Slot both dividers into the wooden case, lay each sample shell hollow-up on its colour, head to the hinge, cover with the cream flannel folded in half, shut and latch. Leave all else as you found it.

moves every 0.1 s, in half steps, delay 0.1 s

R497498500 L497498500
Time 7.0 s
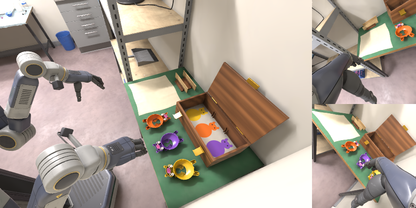C552 R470625289500600500574500567096t515488623i521606624m504606625r487607622l472604602e419631232 L420621360500600500426500433096t515512623i521394624m504394625r487393622l472396602e360625309

Rm500498500
Ri498500500m500481499r500489501l500498501 L497500500
Ri496500500m500456485r500458494l502476507
Ri495500500m502445462r502437467l506446496
Rm502458456r503449447l507439468
Ri498500500m502482469r502476456l505461455
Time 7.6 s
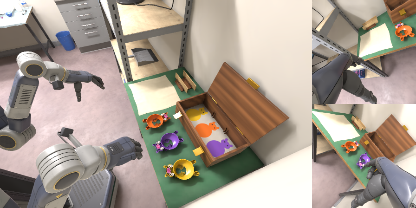C552 R470625289500600500574500567073t515488623i516605624m505548591r489543591l477550598e419631232 L420621360500600500426500433096t515512623i521394624m504394625r487393622l472396602e360625309

Rr501496479l501489465
Rm500499494l500501483
Rm500500495r500500498
Rr500501496l501500497
Li501500500r500511501l500502501
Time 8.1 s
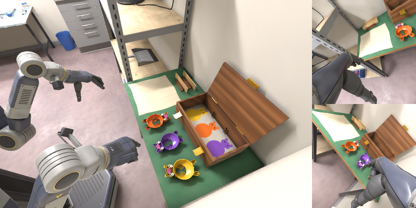C552 R470625289500600500574500567072t515488623i516605624m506544575r490540569l479539560e419631232 L420621360500600500426500433096t515512623i521394624m504394625r487393622l472396602e360625309

Rr500500498 Li502500500m501500500r500542494l502524507
Rr500500499 Li502500500m502500500r502564467l506554496
Lr503551448l507561468
Lr502524456l504538454
Lr501504479l502512463
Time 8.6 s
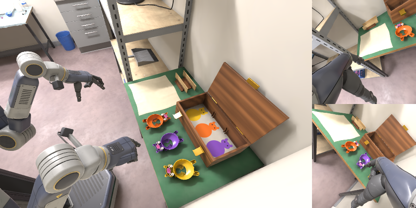C552 R470625289500600500574500567072t515488623i516605624m506544574r490540566l479539560e419631232 L420621360500600500426500433096t515512623i523394624m506394625r490460572l478462570e360625309

Ll500500483
Lr500499495l501500494
R497494500 L497494500
R497480500e500482500 L497480500r500500498e500482500
R497464500e497464500 L497464500r500500499e500464500
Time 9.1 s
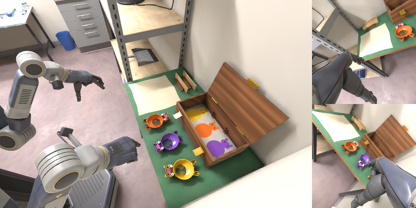C552 R470622289500600500574500567072t515488623i516605624m506544574r490540566l479539560e419629231 L421618360500600500426500433096t515512623i523394624m506394625r490460567l479461559e360624309

R497452500e503454500 L497452500e503454500
R497446500e511452496 L496446499e508452499
R497450500e507454498 L497452500e506454500
R497456500e500458500 L499458501e500458500
R497462500e496460502 L497462500e497460500
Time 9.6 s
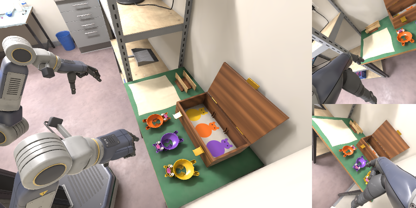C552 R470609289500600500574500567072t515488623i516605624m506544574r490540566l479539560e421617231 L421605360500600500426500433096t515512623i523394624m506394625r490460566l479461559e361611309

R497470500e485466505 L497470500e490466502
hold
hold
hold
L497496500
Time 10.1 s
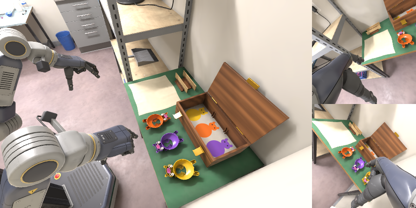C552 R470607289500600500574500567072t515488623i516605624m506544574r490540566l479539560e418613232 L421603360500600500426500433096t515512623i523394624m506394625r490460566l479461559e359607309

hold
hold
R496498504501500499500
R497498516505498497500
R499502528508494497500e489514528
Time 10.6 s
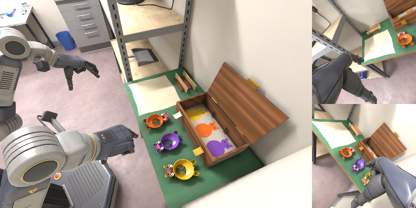C552 R470606290501600502574498567072t515488623i516605624m506544574r490540566l479539560e418613233 L420603360500600500426500433096t515512623i523394624m506394625r490460566l479461559e360607309

R500506543511492494500e480524544
R498510554514492491500e469528553
R492514560515492492500e457528558
R488520562515490492500e443526562
R481530561512490492500e430522561
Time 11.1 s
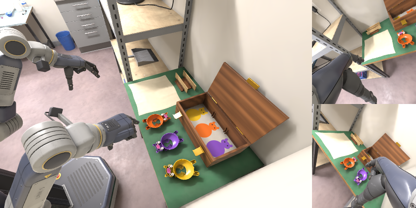C552 R470610305506599514568485572072t515488623i516605624m506544574r490540566l479539560e409620247 L420603360500600500426500433096t515512623i523394624m506394625r490460566l479461559e360607309

R474538557509492492500e421518556
R468544549505492494500e416512546
R461550541501492496500
R458552532498494496500
R456550523496494496500e424494516
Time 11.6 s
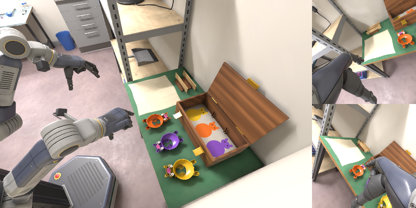C552 R462623318510598518561480576072t515488623i516605624m506544574r490540566l479539560e386622259 L420603360500600500426500433096t515512623i523394624m506394625r490460566l479461559e360607309

R458546514494494498500e439492505
R466538508493494499500e455490500
R478524504496496499500e470492500
R486512501
hold
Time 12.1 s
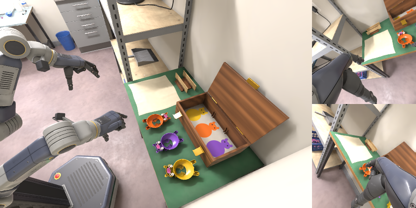C552 R454632320510598514558482580072t515488623i516605624m506544574r490540566l479539560e374620260 L420603360500600500426500433096t515512623i523394624m506394625r490460566l479461559e360607309

hold
hold
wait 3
R496496499
hold
hold
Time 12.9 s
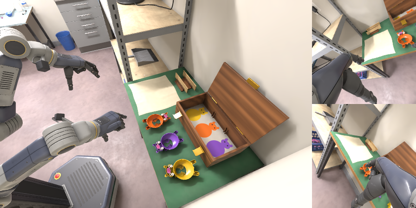C552 R454632320510598515558482580072t515488623i516605624m506544574r490540566l479539560e374620260 L420603360500600500426500433096t515512623i523394624m506394625r490460566l479461559e360607309

hold
B501500499
B507501493
B516502483
B526503473
B534503465
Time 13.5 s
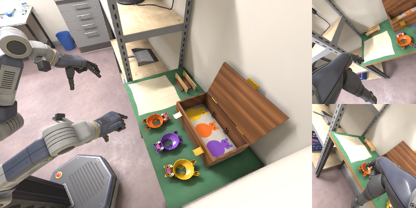C552 R457631319511598514560482578072t515488623i516605624m506544574r490540566l479539560e377620263 L425602360500600500424500435096t515512623i523394624m506394625r490460566l479461559e365607313

B542503457
B548503450
B553504445
B557504441
R500500500 B559504439
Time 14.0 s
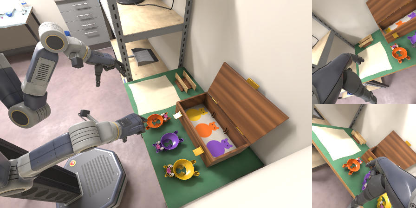C552 R481632316513598512573482565072t515488623i516605624m506544574r490540566l479539560e392620275 L456603363500600500413500450096t515512623i523394624m506394625r490460566l479461559e390607327

B559504438
B558504440
B556504443
B551504447
B545503452
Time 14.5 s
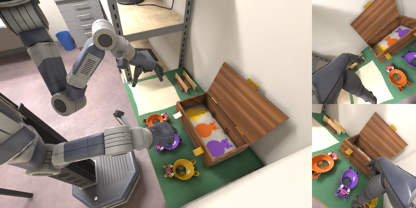C552 R508632306515598509586482547072t515488623i516605624m506544574r490540566l479539560e411620286 L495603357500600500404500471096t515512623i523394624m506394625r490460566l479461559e420607337

B539503460
B531503468
B522502477
B512501487
hold
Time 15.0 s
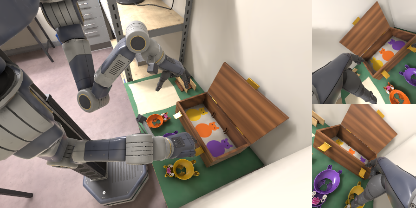C552 R522632297516598507592482536072t515488623i516605624m506544574r490540566l479539560e421620290 L515603349500600500401500483096t515512623i523394624m506394625r490460566l479461559e436607339

hold
hold
hold
R503500503499500501500
R501500501
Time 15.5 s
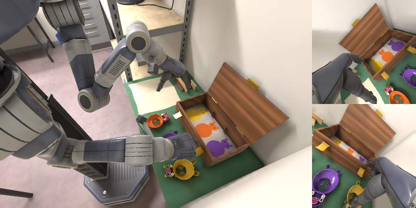C552 R521632297516598507592482536072t515488623i516605624m506544574r490540566l479539560e422620289 L514603349500600500401500484096t515512623i523394624m506394625r490460566l479461559e436607339

hold
hold
L501508517503498500500t500498501i501502501m500502500
L509518538504496501500t500495502i500506502m500503501
L516528557504496501500t500482504i500512503m500509501r500500497l500499498
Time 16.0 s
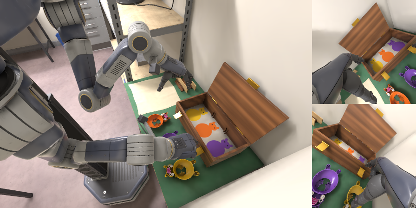C552 R521632297516599506592483536072t515488623i516605624m506544574r490540566l479539560e422620289 L516605353499600502402500482096t515510624i524396625m506395625r490460566l479461559e437608341

L520536568507494501500t500495501i500508500m500507500r500500499l500499500
L520538574510492501500t500497500i500507499m500510499l500500501
L521538572510494501500t500499498m500506499r500500501
L520538574507494501500t500494499i500503499m500510499r500500501
L520538574507492501500i500508500m500508500e511506518
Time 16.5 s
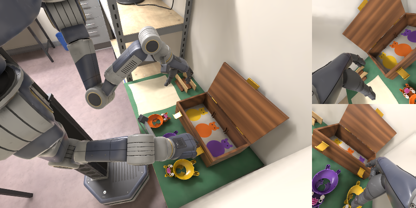C552 R521632297516599506592483536072t515488623i516605624m506544574r490540566l479539560e422620289 L522615373497600509403499477076t515499626i523408625m506408625r490460566l479461560e440612348

L523538574510492501500t500494499i500511500m500510500
L523538574510494501500t500490499m500508500
L520540574509494502500t500488500i500506500m500510500
L519542573509492502500t500489500i500508500
L520546571510492501500t500489500i500511500m500510500
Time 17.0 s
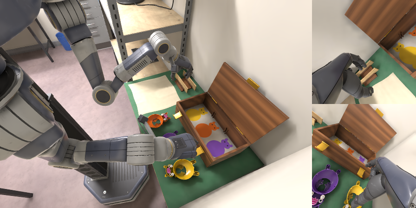C552 R521632297516599506592483536072t515488623i516605624m506544574r490540566l479539560e422620289 L529627393494598517405499470049t515486624i523421625m506423625r490460566l479461560e444613354

L518552570510494501500t500490500i500512500
L515558567507494501500t500490500i500510500m501510500
L514558563507494501500t500490500i500505500m501504500
L511546547507494501500t500497500i500505500m500504500e510500509
L508532531506496500500t500497500m500504500e507498504
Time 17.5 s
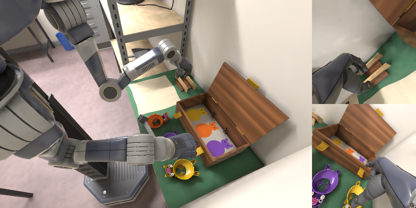C552 R521632297516599506592483536072t515488623i516605624m506544574r490540566l479539560e422620289 L533641410490597523407499464023t515472624i523435625m507433625r490460566l479461560e447614359

L502514515t500496498i500503499m500503499l500500499
Lt501485496i499506498m500507498r500500497l500500498
L499498499t500498500i500501500m500501500r500499500l501500500
Lt501493498i500504499m500504499r500499498l500500499
Lt499506502i501497501m500498501r500500502l500500501
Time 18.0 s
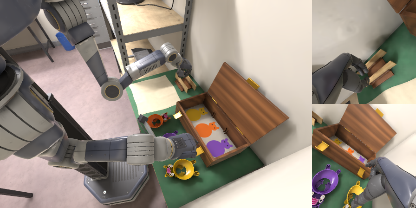C552 R521632297516599506592483536072t515488623i516605624m506544574r490540566l479539560e421620289 L534643412491597524407500463010t516464623i523439625m506439624r490460565l479461559e447614359

hold
Lt499506502
L497498500m500499501
hold
hold
L497512500
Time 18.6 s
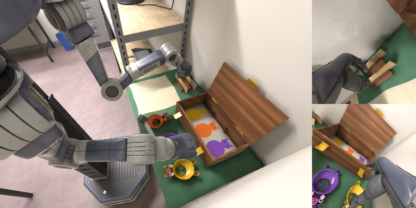C552 R521632297516599506592483536072t515488623i516605624m506544574r490540566l479539560e422620289 L534643412491597524407500463017t515469624i524437625m506437625r490460566l478461559e447614359

L497526503
L497536503
L499538504500498500500
L499532501
L499524501t500496500i500503500m500505500
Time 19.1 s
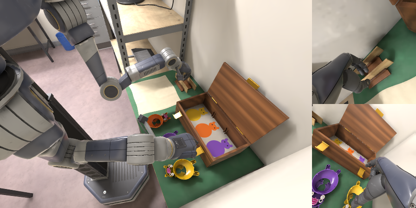C552 R521632297516599506592483536072t515488623i516605624m506544574r490540566l479539560e422620289 L534651413490597524407500463017t515469624i524437625m506437625r490460566l478461559e445615361

L497514500t500495500i500504500
L497504500t500495500i500504500m500506500
L499502499t500496500i500505500m500506500
Lt500496500i500505500m500506500
Lt500496500i500505500m500506500
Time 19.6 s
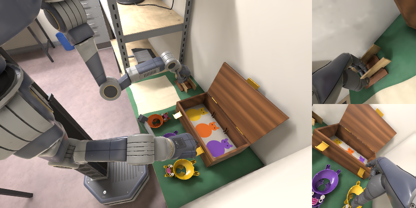C552 R521632297516599506592483536072t515488623i516605624m506544574r490540566l479539560e422620289 L534654413490597524407500463005t515464624i524443625m507444626r490460566l478461559e444616361

Lt500501500i500505500m500501499
L497500500t500497499i499501499m499503498
Lt501490496i499504498m499506496r500500498l501500499
L497496500t502483494i498506497m499509496r500500497l501500497
L497478500t502482494i498508497m499510496
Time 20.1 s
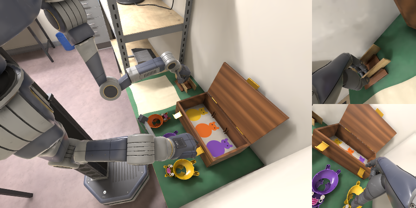C552 R521632297516599506592483536072t515488623i516605624m506544574r490540566l479539560e422620289 L534654413490597524407500463001t515462624i524445625m506446625r490460565l479461559e444616361

L499456499r500500497l501500497
L499438492500504500500t502484494r500500497l501499497
L499430480500508500500m500509495r500500497e517488483
L501426450500520500500r500500497l500500498e509490478
L504428420500532500500r500500497l500500498e502492480
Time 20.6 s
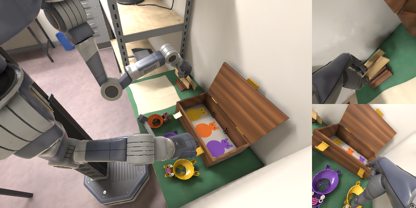C552 R521632297516599506592483536072t515488623i516605624m506544574r490540566l479539560e422620289 L534640410492597524406500467000t515461624i523445625m506447626r490460561l479460554e446614358

L511438400500540500500e499492480
L517454390500544500500e502492480
L527476385499548501500t501484494r500499498l500499499e505492483
L535492384499548501500e509490484
L537498386500548500500e512488484
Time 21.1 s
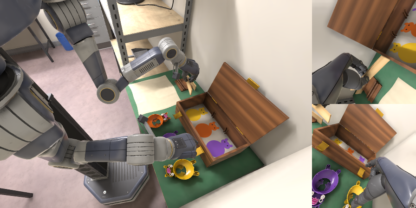C552 R521632297516599506592483536072t515488623i516605624m506544574r490540566l479539560e422620289 L540628381502597526400500507000t515461624i523445625m507447626r491460558l479460552e447612353

L535500384499548499500r499499499l500499499e515486484
L535500384499548499500e520482483
L537500386499546499500e526476483
L537500386500546500500r500498499e532472482
L536500387500548500500e537470482
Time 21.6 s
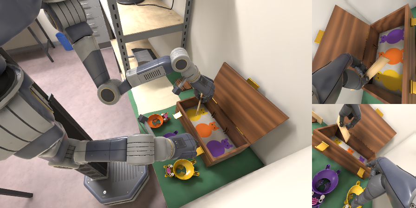C552 R521632297516599506592483536072t515488623i516605624m506544574r490540566l479539560e421620289 L551629349513596523413500550000t515461624i523445625m507447626r490459556l478459551e453606348

L534500392499546499500e540466482
L534500402499542499500e540464485
L525498423499532499500e535468491
L517498451497522500500e525476496
L507498477497512500500
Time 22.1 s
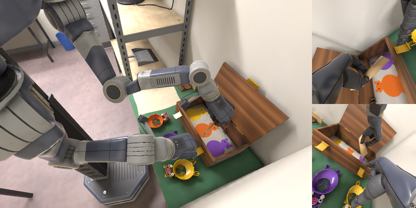C552 R521632297516599506592483536072t515488623i516605624m506544574r490540566l479539560e422620289 L560629322520597516439499579000t515461624i523445625m507447626r490457556l478459551e462597344

hold
L497498503
hold
hold
Lt500485494
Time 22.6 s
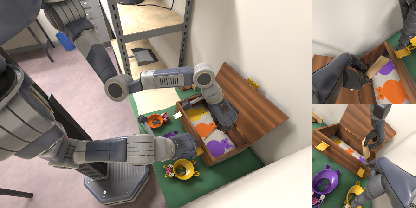C552 R521632297516599506592483536072t515488623i516605624m506544574r490540566l479539560e422620289 L560629321520597515441500580000t515461624i523445625m507447626r490457556l478459551e463597344

hold
L497500503
hold
hold
hold
L501508501500506497500
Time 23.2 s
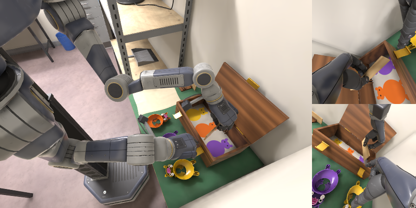C552 R521632297516599506592483536072t515488623i516605624m506544574r490540566l479539560e422620289 L560629321520597515440500580000t515461624i523445625m507447626r490457556l478459551e462597345

L506520502501514496500
L503530503501518499500
L499532501500520500500
L497530503500524500500
L496524502500528500500
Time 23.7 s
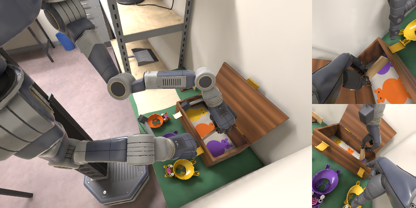C552 R521632297516599506592483536072t515488623i516605624m506544574r490540566l479539560e422620289 L561637321524596512455500589000t515461624i523445625m507447626r490457556l478459551e465598348

L497518500499526499500
L497512500499520499500
L497506500
hold
hold
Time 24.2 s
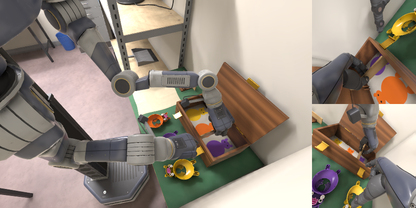C552 R521632297516599506592483536072t515488623i516605624m506544574r490540566l479539560e421620289 L561640321526596508469500595000t515461624i523445625m507447626r490457556l478459551e467597350

L497498503500500500500
L497500503
L497508503
L497518503
L499526501500502500500
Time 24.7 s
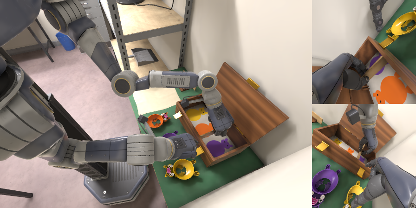C552 R521632297516599506592483536072t515488623i516605624m506544574r490540566l479539560e421620289 L561643321526596508469500595000t515461624i523445625m507447626r490457556l478459551e467598351

L499530501
L497534500500500500500
L496536502
L496532502
L497526503
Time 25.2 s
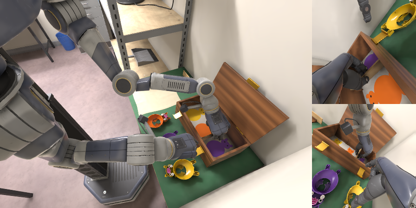C552 R521632297516599506592483536072t515488623i516605624m506544574r490540566l479539560e422620289 L561651321526596508469500595000t515461624i523445625m507447626r490457556l478459551e467598352

L496516502
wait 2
L497498500t500492498i499504499m499505498
Lt501500500i500501500m500501500
L499496501t500501500i500499500m500499500
L499492501t500502500i500497500m500497500
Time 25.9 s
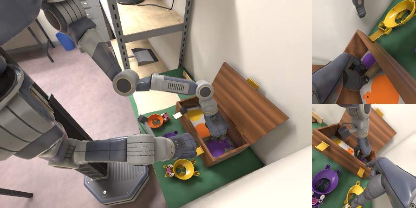C552 R521632297516599506592483536072t515488623i516605624m506544574r490540566l479539560e422620289 L561653321526596508469500595002t515462624i523445626m506446626r490457556l478459551e467599353

L497476503t500503499i500496499m500496499
L496456502500496500500t500507500i500493500m500491499r500501502l500501501e495496485
L491438510500478500500t500505500i500495500m500493499r500503503l501503503e477504477
L483426522500458500500r500502506l500502505
L477426535499446501500m500499500r500501504
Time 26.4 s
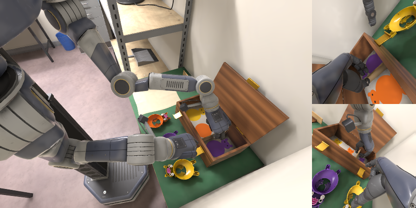C552 R521632297516599506592483536072t515488623i516605624m506544574r490540566l479539560e421620289 L560643323525596511459500591016t515468624i523438625m506437625r490459558l479461553e462600349

L473434548499440501500t500501500l500500502
L471452575499442501500r500500502l500499503
L468470600500444500500e468522503
L467486613501450501500r500500502e471522509
L469494614501454501500r500500502l501500501e478520515
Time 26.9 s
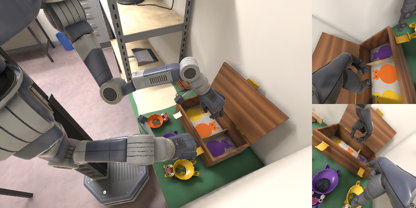C552 R521632297516599506592483536072t515488623i516605624m506544574r490540566l479539560e422620289 L551629346515597521416501554017t515469624i523438625m506437625r490460563l478460558e452607348

L469496617501456501500r500500502e484518518
L469496617501456501500r500500502e488514516
L469498617501456501500l500501501e492512515
L472498616500456500500r500500501e498508514
L475500616500456500500e505504515
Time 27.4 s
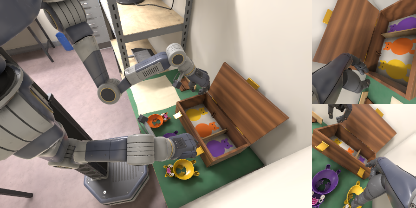C552 R521632297516599506592483536072t515488623i516605624m506544574r490540566l479539560e422620289 L543629378504597525401500515017t515469624i523438625m506437625r490460566l478461559e449611353

L479506615501458501500e512500513
L491522612501458501500
L508536609501458499500
L519548599501462499500
L525550586500468500500
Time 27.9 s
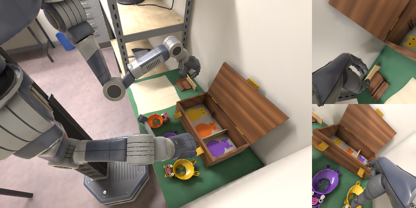C552 R521632297516599506592483536072t515488623i516605624m506544574r490540566l479539560e422620289 L542635405495597525402500479017t515469624i523438625m506437625r490460566l478461560e455610358

L522540562501476499500
L515526540501484499500
L507514519
L502502504501498499500
hold
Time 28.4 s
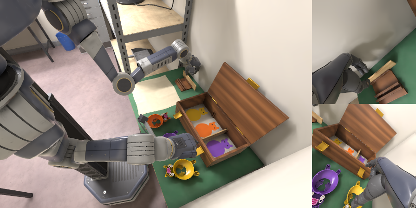C552 R521632297516599506592483536072t515488623i516605624m506544574r490540566l479539560e421620289 L547643418491597524407500463017t515469624i523438625m506437625r490460566l478461560e460608361

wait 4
L499500499
hold
hold
hold
L497512500
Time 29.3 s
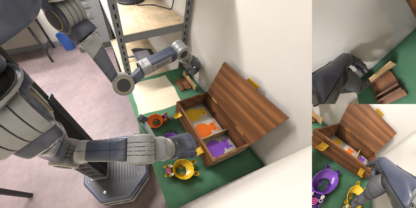C552 R521632297516599506592483536072t515488623i516605624m506544574r490540566l479539560e421620289 L547643417491597524407500463017t515469624i523438625m506437625r490460566l478461560e460608361

L499526501
L499536501
L499538501500498500500e497502500
L499532501
L499522499t500497500i500504500m500504500
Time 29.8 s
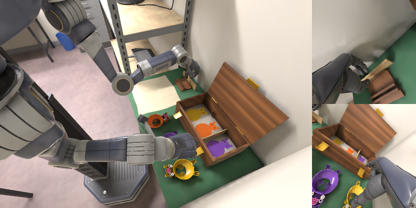C552 R521632297516599506592483536072t515488623i516605624m506544574r490540566l479539560e421620289 L547651418490597524407500463017t515469624i523438625m506437625r490460566l478461560e459609361

L497514500t500496500i500505500m500505500
Li500505500m500505500
L497502500t500496500i500505500m500505500
Lt500496500i500505500m500505500
Li500505500m500505500
